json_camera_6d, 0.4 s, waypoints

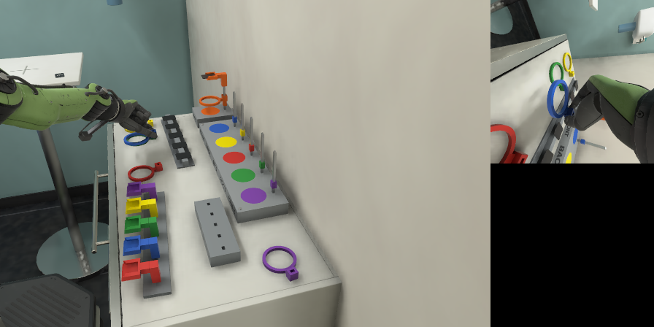R -258 -87 1124, 70 48 54, -29 -49 82, 5, tips 15 32 124, 16 60 125, 7 45 64, -10 42 56. Base. Camera 602, 0 -84 -54
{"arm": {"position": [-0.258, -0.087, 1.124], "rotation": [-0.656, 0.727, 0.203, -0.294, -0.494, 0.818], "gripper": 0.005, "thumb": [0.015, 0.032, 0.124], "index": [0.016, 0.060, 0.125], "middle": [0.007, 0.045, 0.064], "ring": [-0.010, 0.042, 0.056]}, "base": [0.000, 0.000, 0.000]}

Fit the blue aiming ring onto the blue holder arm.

{"arm": {"position": [-0.258, -0.087, 1.123], "rotation": [-0.656, 0.727, 0.205, -0.295, -0.496, 0.816], "gripper": 0.000, "thumb": [0.016, 0.044, 0.121], "index": [0.017, 0.050, 0.122], "middle": [0.007, 0.045, 0.063], "ring": [-0.010, 0.042, 0.056]}, "base": [0.000, 0.000, 0.036]}
